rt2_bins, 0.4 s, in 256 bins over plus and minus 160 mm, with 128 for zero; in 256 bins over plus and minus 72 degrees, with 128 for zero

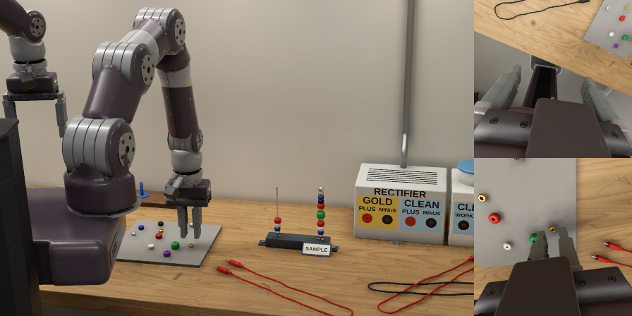R 407 -308 48, 1 0 -100, -15 -99 0, 20. L 351 -3 316, 0 0 -100, 0 -100 0, 94. Base. Camera -1230 -461 823, 94 2 -34, 1 -100 -3

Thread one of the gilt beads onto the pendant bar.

0 129 129 126 128 129 128 200 128 128 128 128 128 128 0 128 128 128
